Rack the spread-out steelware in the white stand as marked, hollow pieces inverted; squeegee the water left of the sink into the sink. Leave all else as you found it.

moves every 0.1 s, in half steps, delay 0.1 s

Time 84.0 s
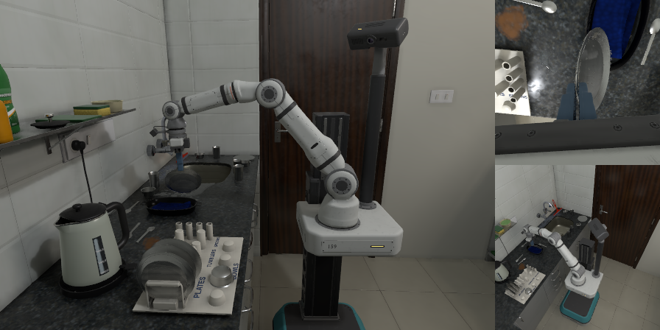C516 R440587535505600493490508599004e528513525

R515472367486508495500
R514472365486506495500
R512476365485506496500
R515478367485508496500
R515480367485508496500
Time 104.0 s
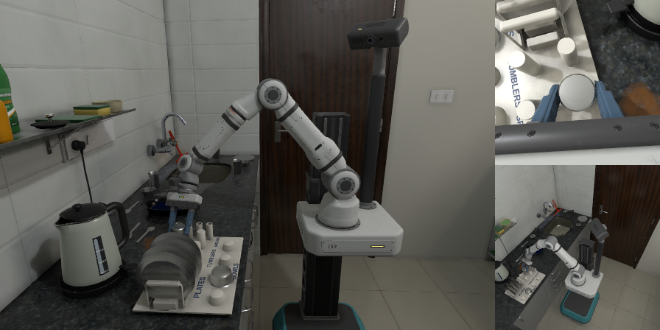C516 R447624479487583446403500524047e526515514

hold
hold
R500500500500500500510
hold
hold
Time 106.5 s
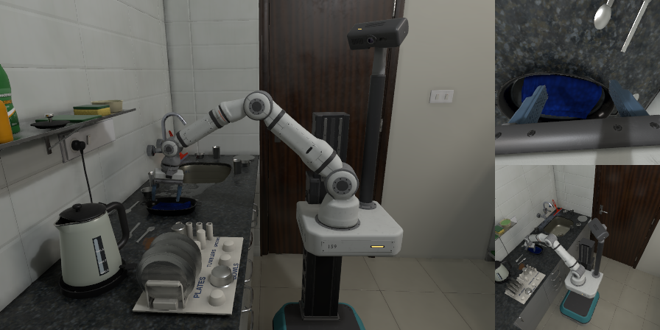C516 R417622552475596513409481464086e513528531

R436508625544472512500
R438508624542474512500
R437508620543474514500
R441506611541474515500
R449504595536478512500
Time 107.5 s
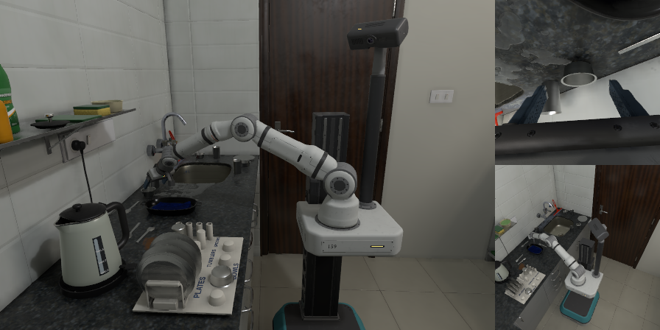C516 R392625600449571548431499428086e504548544

hold
hold
R495502505500496500500
R490504511500492500500
R486508518500486500500
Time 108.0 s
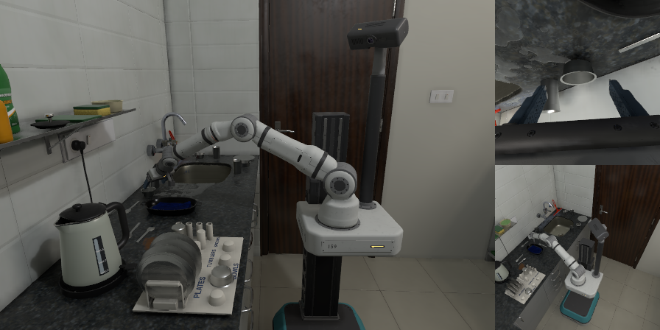C516 R391625600448571547433500426086e504549545

R480510521502480500500
R475516523502482500500
R473524523500488500500
R470530522
R470534522500496502500
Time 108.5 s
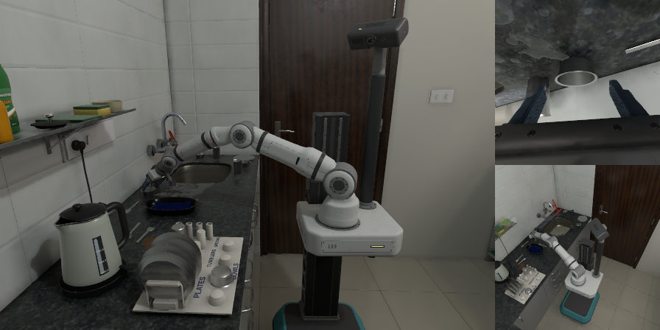C516 R385630606442571540443500418086e501560551

R472534519
R476530518500500500500
R482520513
R489512505
hold
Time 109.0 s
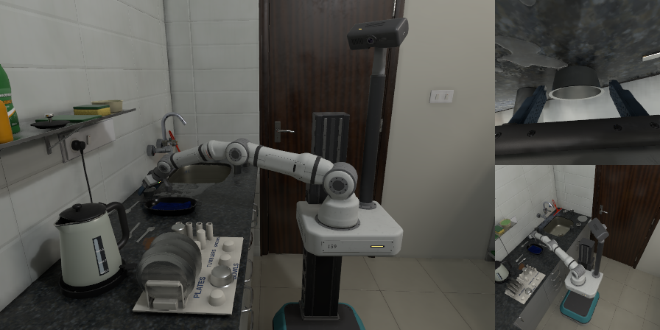C516 R379637610442571540444500417086e497576553

R500500500
hold
R500500500500500500477
hold
R500500500
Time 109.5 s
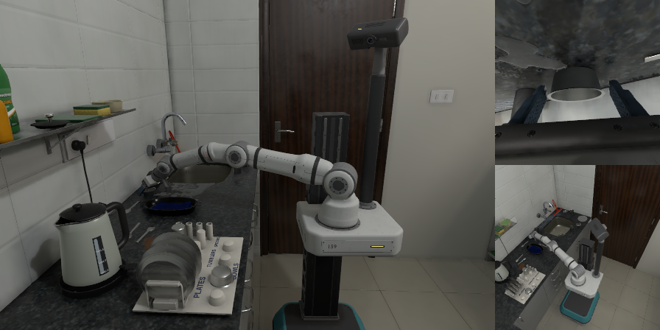C516 R378638610442571540444500417079e497577553

hold
hold
hold
hold
hold
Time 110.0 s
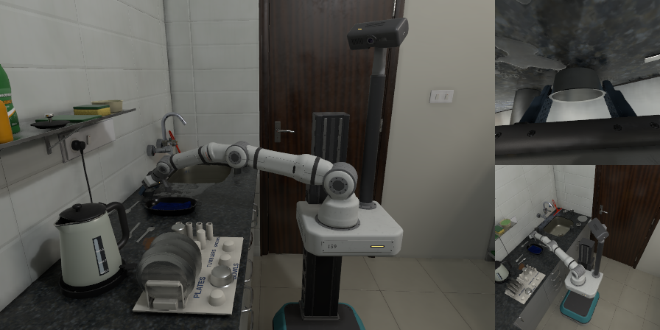C516 R378638610442571540444500417067e497577553

R500488500
R501478498498502500500
R512474491491508498500
R526478481484514494500
R549474465473522490500
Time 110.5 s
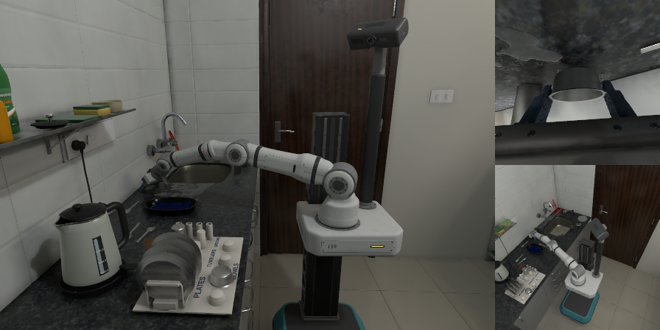C516 R380634609444573539441497420067e498571553

R574472447462530487500
R593470432457534486500
R603474423457534486500
R608478420459532485500
R610480418461532485500
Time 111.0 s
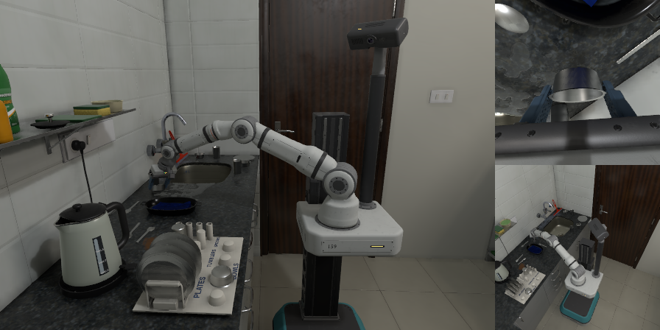C516 R402627593461589524420481443067e508542547

R610484418461530485500
R610488418462530487500
R610492420462530487500
R610496418464528486500
R610502418464528486500
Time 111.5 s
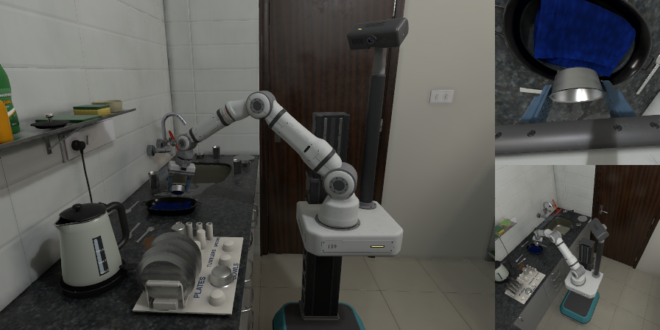C516 R431623572476597501406477475067e523521542

R610508418462530487500
R608514418460532487500
R604522419457534486500
R597532425457534486500
R585540434459532485500
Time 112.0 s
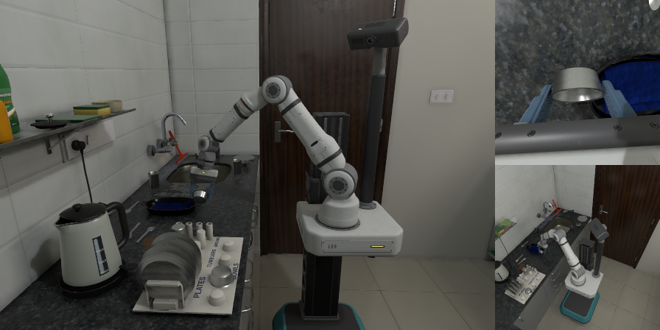C516 R459627550483594472402486511067e535511539

R564540449464528488500
R541536467473522490500
R522530482484512494500
R510524491491506498500
R503516497
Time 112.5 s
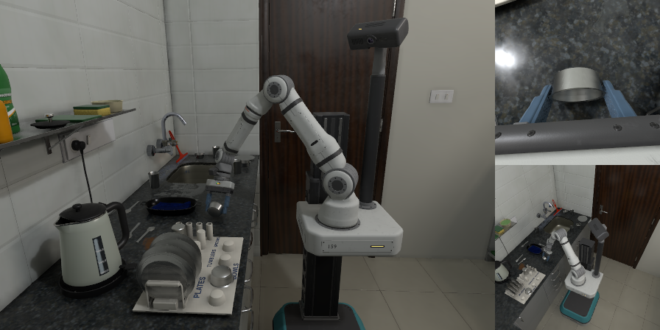C516 R472636540484587453405499531067e534513543

R502510500
hold
hold
R500500500
hold
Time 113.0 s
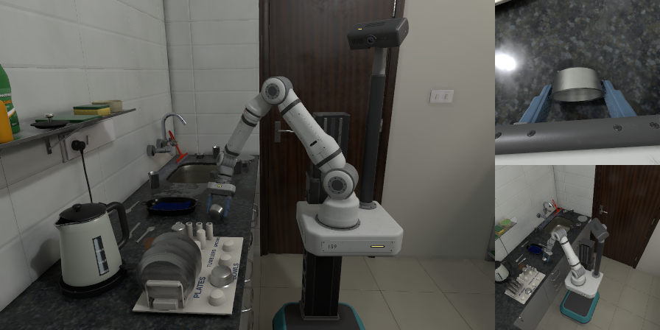C516 R472638540483586452405499532067e534514543

hold
hold
R500500500500500500512
hold
hold
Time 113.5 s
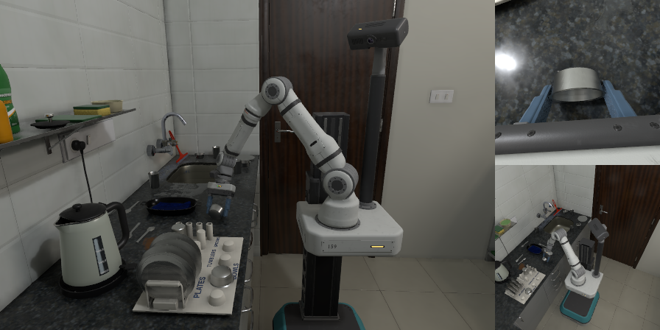C516 R472638540483586452405499532073e533514543

hold
R500500500504500499500
R500502500511500495500
R500504498522500490500
R500504498540500486500
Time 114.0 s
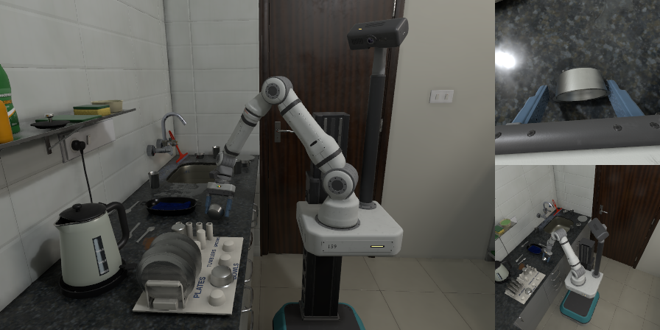C516 R472638540485589457405500532079e534513541

R502502500552500483500
R500500500553500481500
R498500500553500481500
R498500500557500480500
R500498500559500479500
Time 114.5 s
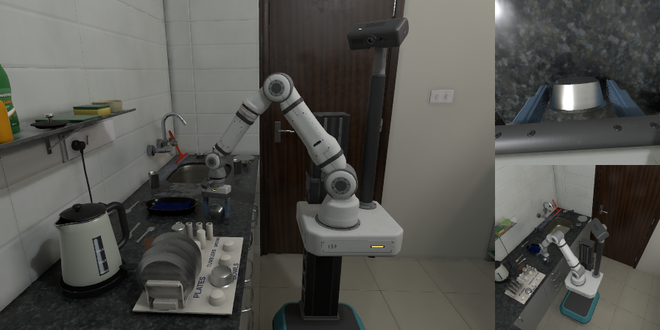C516 R472639540501600501405500532079e532511526

R499496502561500481500
R499496504561500481500
R499494502561500481500
R498494500559500479500
R500492500555502482500
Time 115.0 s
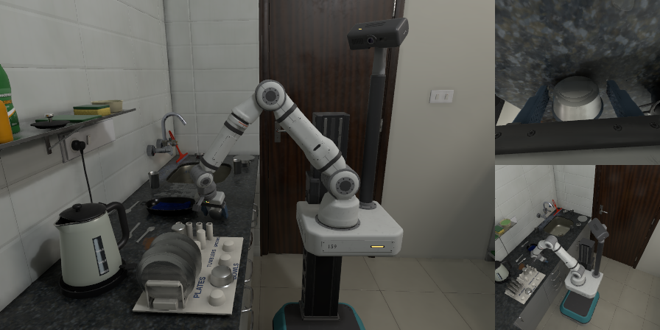C516 R472637541518582554405500532079e520520511

R500494500548502484500
R500494500534500490500
R500498500519500493479
R500498500507500496500
hold
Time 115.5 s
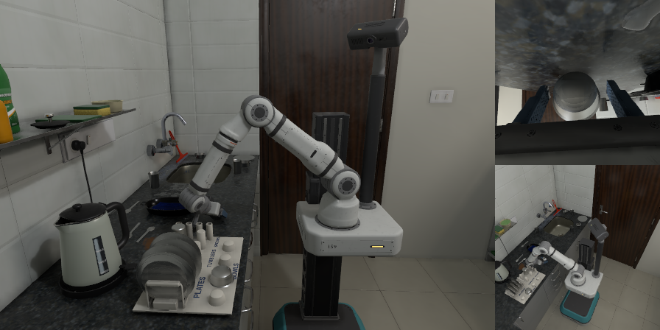C516 R472636540526559576405499533079e513528504

hold
hold
hold
hold
hold
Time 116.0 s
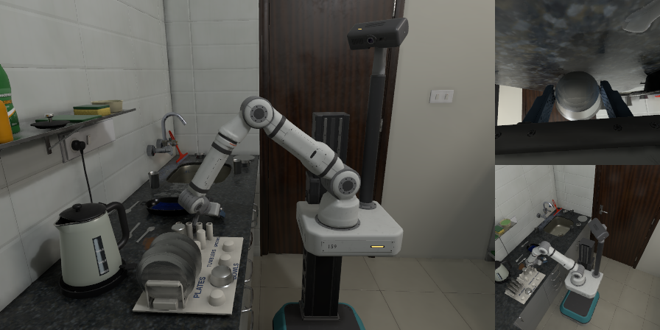C516 R472636540526559577405500532062e513528504

R502488500
R501474498499502502500
R503464485495506512500
R503460470491512521500
R506452447485520532500
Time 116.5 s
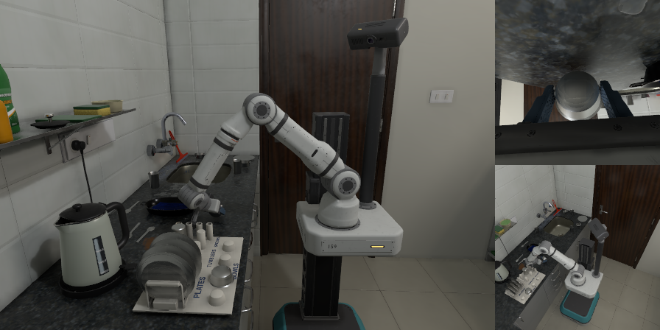C516 R472631538525562574407495535062e518522504

R509446426481528542500
R510442405479530548500
R510444390479532548500
R510448380479532548500
R510454372478530546500
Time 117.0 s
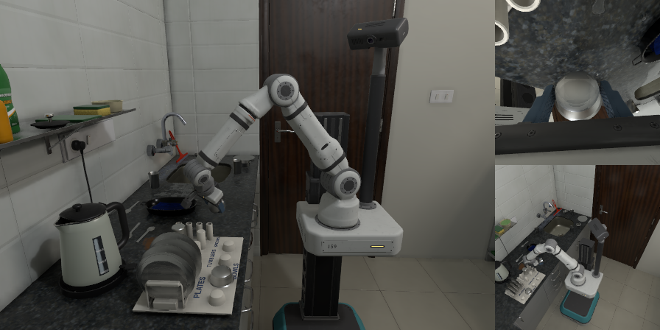C516 R475616515512581557427469560062e538508500

R513460367478528546500
R512466365478528546500
R510474366478528545500
R512482363478528545500
R512490363478528546500
